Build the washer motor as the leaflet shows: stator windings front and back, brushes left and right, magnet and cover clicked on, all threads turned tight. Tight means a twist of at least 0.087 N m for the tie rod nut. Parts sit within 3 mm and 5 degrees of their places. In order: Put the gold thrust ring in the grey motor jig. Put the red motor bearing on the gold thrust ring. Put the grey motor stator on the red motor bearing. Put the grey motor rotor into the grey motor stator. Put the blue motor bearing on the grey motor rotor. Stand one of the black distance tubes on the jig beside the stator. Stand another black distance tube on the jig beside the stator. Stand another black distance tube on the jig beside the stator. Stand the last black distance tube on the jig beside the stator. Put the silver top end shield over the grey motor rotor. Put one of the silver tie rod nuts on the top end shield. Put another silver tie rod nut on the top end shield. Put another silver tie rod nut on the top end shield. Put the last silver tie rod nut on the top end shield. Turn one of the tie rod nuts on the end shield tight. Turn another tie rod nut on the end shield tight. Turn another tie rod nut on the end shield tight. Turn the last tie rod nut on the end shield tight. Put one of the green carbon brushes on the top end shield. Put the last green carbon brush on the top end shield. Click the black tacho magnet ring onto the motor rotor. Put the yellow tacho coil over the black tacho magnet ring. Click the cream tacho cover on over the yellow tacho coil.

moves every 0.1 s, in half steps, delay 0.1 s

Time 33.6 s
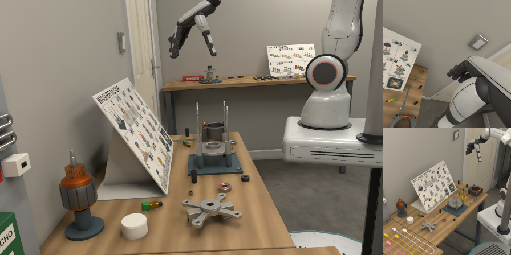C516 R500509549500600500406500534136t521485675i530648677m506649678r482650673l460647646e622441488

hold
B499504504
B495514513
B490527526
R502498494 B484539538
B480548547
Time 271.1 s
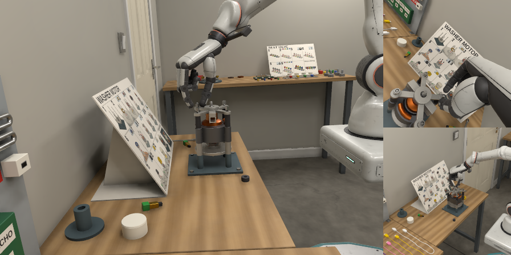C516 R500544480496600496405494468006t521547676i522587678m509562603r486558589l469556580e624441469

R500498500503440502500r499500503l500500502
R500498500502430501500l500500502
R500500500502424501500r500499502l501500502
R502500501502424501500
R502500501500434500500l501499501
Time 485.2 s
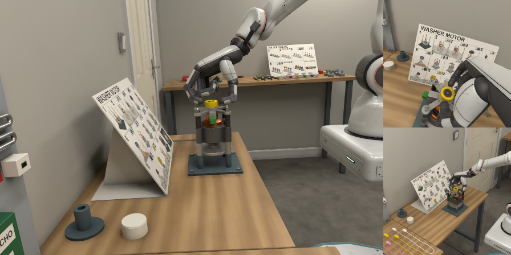C516 R511546468490594466401495516027t523533654i523600657m509563598r486559586l469556578e638440465

Rm500499506l501499505
Rr500500503
Rr500501502l500500502
R503490500r500501502
R503476500r500501502
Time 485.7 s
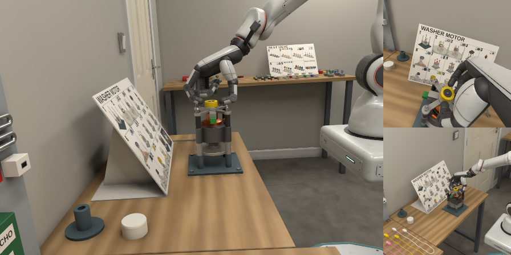C516 R511546468490594466401495516027t523533654i524600657m509562605r486556592l470555584e638440465

R500466500
R499464502l501500500
R502474501
hold
hold
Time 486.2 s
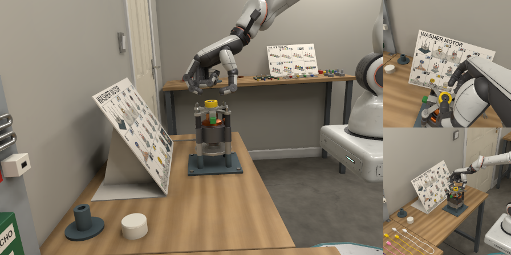C516 R511538468490594466401495516027t523533654i524600657m509562605r486557594l470555585e642440464

R500500500
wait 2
Rt501497506i500506508m499500507
Rt501483518i502522520m498508534
Rt500465521i506538519m498542562
Rt502458513i506535510m501574560
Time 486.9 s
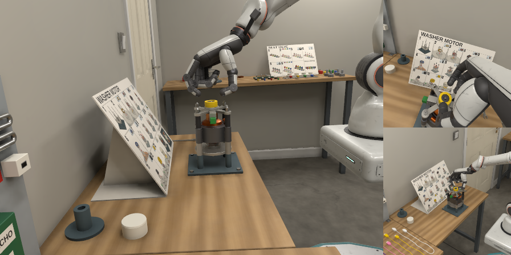C516 R511538468490593466401495515037t524527663i523610668m507561618r486557594l470555585e642440464

Rt499472503i506517502m503569534
Rt498488499i505504500m501539508
Rt497496499i504504499m501520500
Rt498498499
Rm500507500
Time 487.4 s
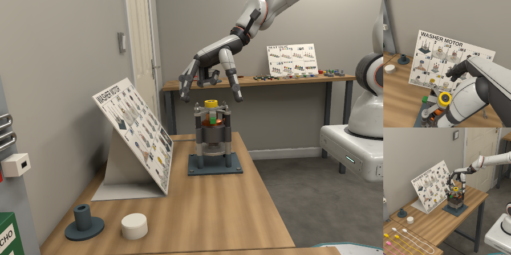C516 R511538468490593466401495515136t522486676i533645678m509642678r486557594l470555585e642440464

R501498496t500505501i500495501m500495500
R495500476502502497500t500511502i500489501m500488500
R489504452505502496500t500515501i500488500m500488500
R480508433508504496500i500490500m500488500
R473512423509504494500i500489500m500488500
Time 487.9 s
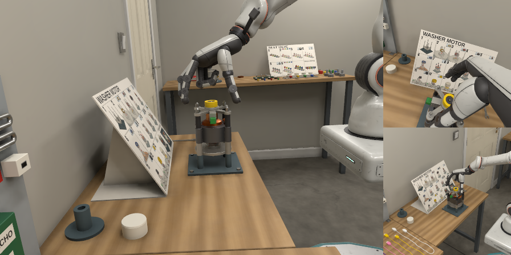C516 R509539463492594468401497516122t521494677i534637678m509637678r486557594l470555585e642440465

R466516418509504494500i500488500m500488500
R460522416509504494500t500503499i500489500m500488500
R456526418509504494500t500510500i500489500m500488500
R457530421508504496500t500512500i500488500m500488500
R457532423507504500500t500511500i500488500m500489500
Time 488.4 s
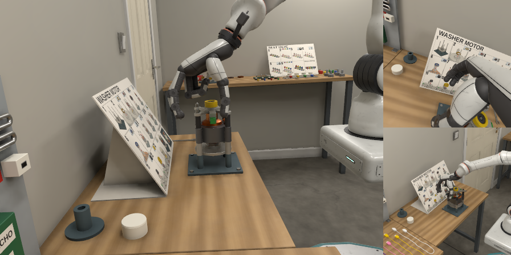C516 R500545441497597477402502520093t522505677i534620678m509618678r486557594l470555585e629440465

R456534422507504500500t500511500i500495500m500495500
R456534422507502500500t500511500i500496500m500497500
R457534423507502500500t500499500i500499500
R459534425509504502500t500505499i499494499m500495499r500500499l500500499
R456534428509504502500t500501500i500499500m500499500r499500500l500501500
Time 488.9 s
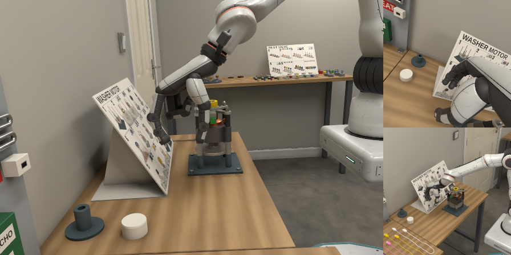C516 R488555419499599485403502522066t522521677i534608678m509608678r486557594l470555585e610444457

R455536427507504500500t500505500l500500501
R452538430507504500500t500505500i500499500m500499500l501500500
R451538431507504500500t500513499i499494499m500494499r500501497l500500497
R452538434507504500500t500501500i500500499m500501500r501500500l501500500
R452540434507502500500t500498500i500503500r500500501l500500501
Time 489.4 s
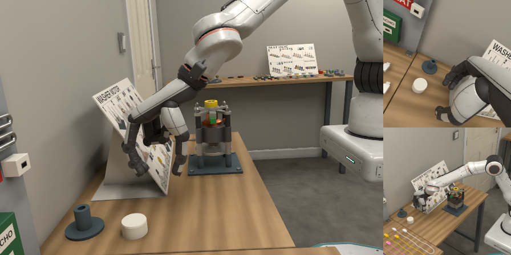C516 R475566399500600494403501526055t522528676i533604678m509604677r486557593l470556584e591455442

R455540439504502501500
R466536455504502501500
R476528472
R490514487
hold
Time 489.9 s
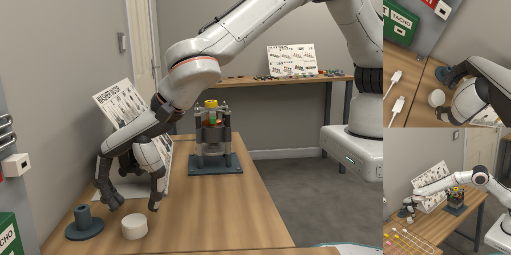C516 R465577384501600500404501528059t522526676i533607678m509607678r486557594l469556585e579470430

hold
hold
R500498503
R499498504500502500500
R501498506
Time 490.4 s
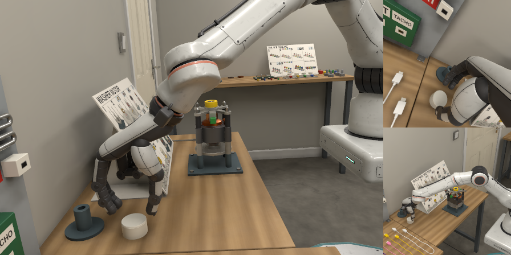C516 R464577384500600500404500528060t522526676i533607678m509607678r486557594l469556585e578470430

hold
hold
hold
R503512500
R504526498
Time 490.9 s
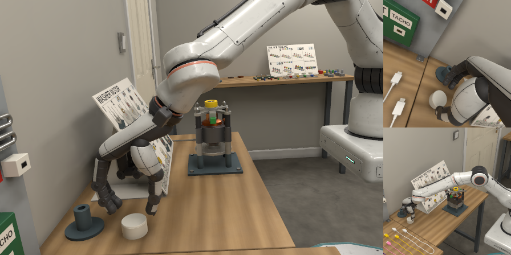C516 R464578384500600500404500528060t522526676i533607678m509607678r486557594l469556585e578470430

R504532501500498500500
R503526502
R503522502499500502500
R502514501
R502504501
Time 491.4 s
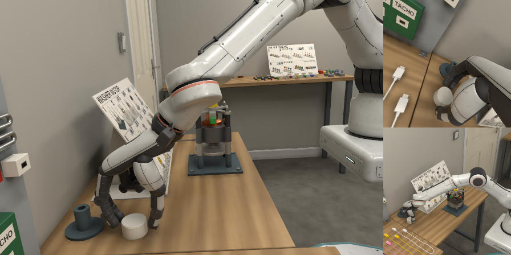C516 R464586384500600500404500528060t522526676i533607678m509607678r486557594l469556585e577473429

hold
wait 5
Rt500505500i500495500m500495500
Rt500511500i500490500m500489500
Rt500511500i500489500m500488500
Rt500510500i500490500m500494500
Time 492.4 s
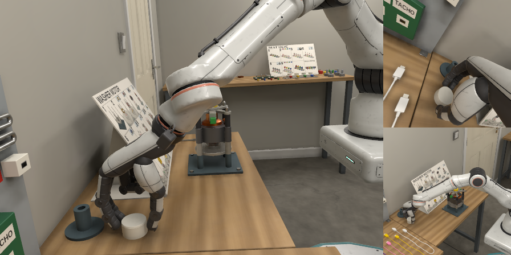C516 R464586384500600499404500528050t522531676i533602678m509602678r486557594l469556585e576473429

Rt500503499i500501500m500499499l501500499
R504498501t501513497i499498499m499495498r500501496l501500497
Rt502522494i499493497m499490496r500500496l501501496
Rt502523494i499490497m499488495r500500496l501501496
Rt501524494i499488497m500486495r500500496l501501496
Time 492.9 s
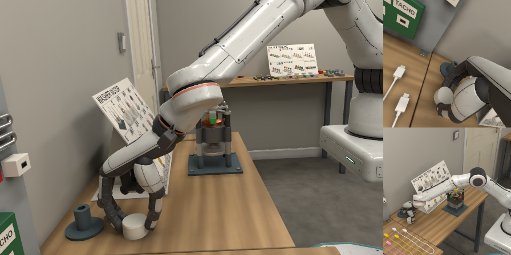C516 R465586384500600499404500528043t522535676i533599678m509600678r486557591l470556582e577473429

Rm500486496r500501496
Rr500501496l500501497
Rr500501496l500501497
hold
R500490503r500501496l500501497
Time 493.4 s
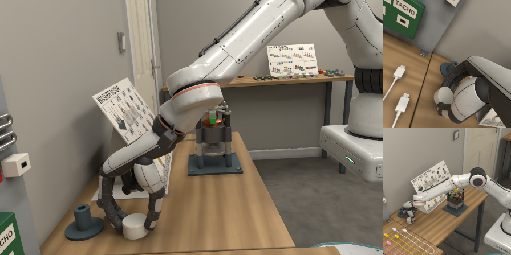C516 R465586384500600499404500528042t522535676i534598677m509599678r486558585l470558577e577473429

R500478503
R504464508r499501497l500501497
R513456517
R524448535r499502499
R536442556
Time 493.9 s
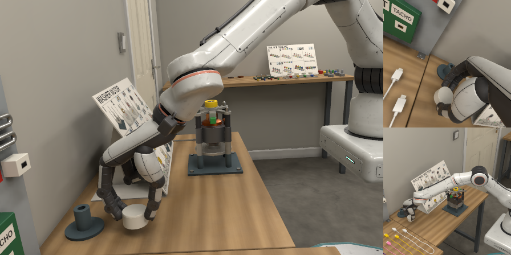C516 R465580385500600499404500528042t522535676i534598677m509599678r486559580l469559573e579469431

R544440572
R547442575501500498500
R547444577
R547446577
R549446578
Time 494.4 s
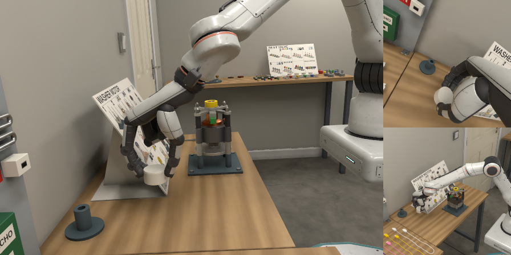C516 R476564403499600499404499528042t522535676i534598677m509599678r485560580l469559572e593454443

R549446578
R549444578
R549444578
R549444578
R549446578
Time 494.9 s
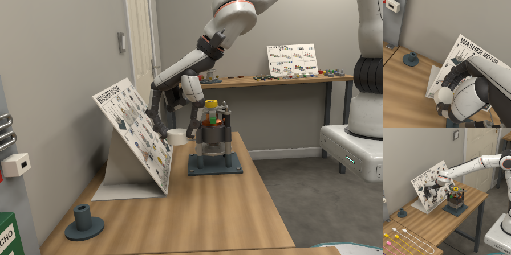C516 R488549424499600499404499528042t522535676i534598677m509599678r485560580l469559572e611444456

R548446580
R548446580
R548450583
R547456585
R543468587
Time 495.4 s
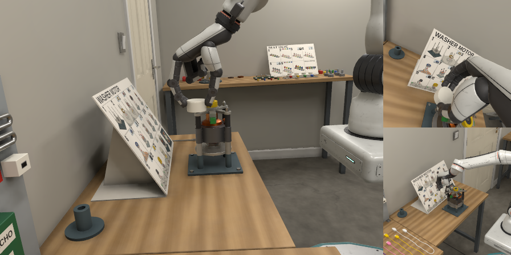C516 R501535446499600499404499528042t522535676i534598677m509599678r485560580l469559572e632440465

R541482590
R534498578
R526508556
R513510532
R505506514501500498500
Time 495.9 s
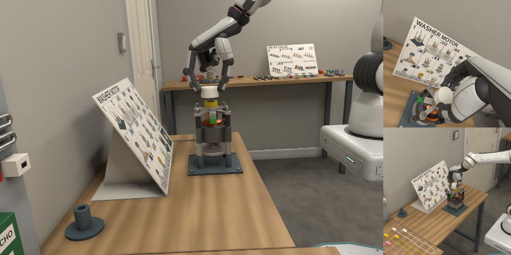C516 R511532466499600499404500528042t522535676i534598677m509599678r485560580l469559572e645440466

hold
hold
hold
hold
hold
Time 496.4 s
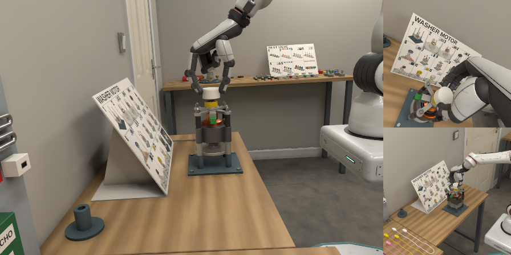C516 R511532468500600499404500528042t522535676i534598677m509599678r485560580l469559572e645440466

R500500500
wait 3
R503504500502500501500
R503510500502500504500
R503516500502500504500
R503518500
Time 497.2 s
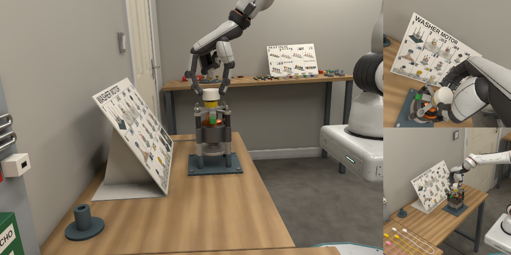C516 R511534468499600500404499528042t522535676i534598677m509599678r485560580l469559572e645440466

R500520500
R500520500
R502518501
R502516501
hold
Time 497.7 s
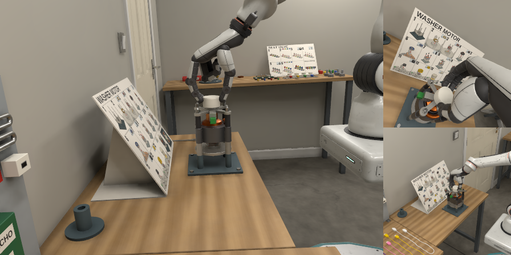C516 R511539468498600501404498528042t522535676i534598677m509599678r485560580l469559572e644440466

hold
hold
R502504501t501528492i498487497m500484494r500501499
R500510500t502532491i498484497m500482494
R500514500t502533490m500481493
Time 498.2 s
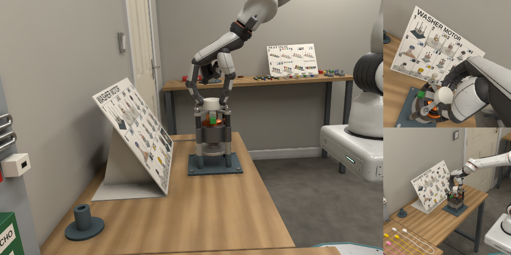C516 R511541468498600501404498528042t522535676i534598677m509599678r485561580l469559572e643440466

R502518501502500501500
R502522501
R502526501t503534490i498485496m499483494
R502526501
R502524501
